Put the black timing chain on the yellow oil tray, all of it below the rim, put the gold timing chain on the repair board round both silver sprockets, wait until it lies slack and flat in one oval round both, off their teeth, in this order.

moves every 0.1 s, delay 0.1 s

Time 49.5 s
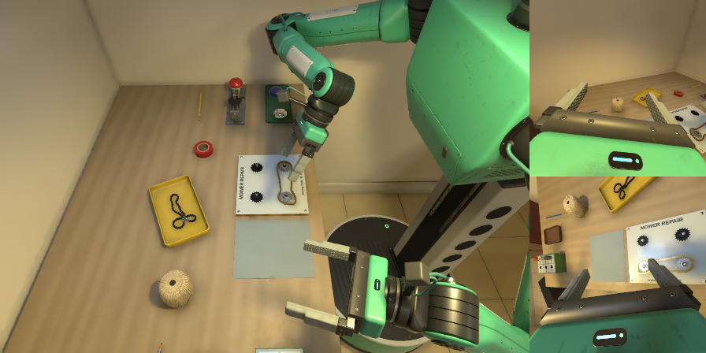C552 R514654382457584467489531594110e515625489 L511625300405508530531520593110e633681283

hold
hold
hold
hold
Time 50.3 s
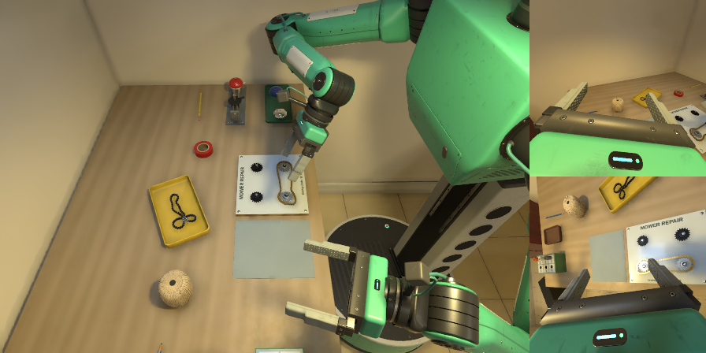C552 R514654382457584467489531594110e515625489 L511625300405508530531520593110e633681283

done
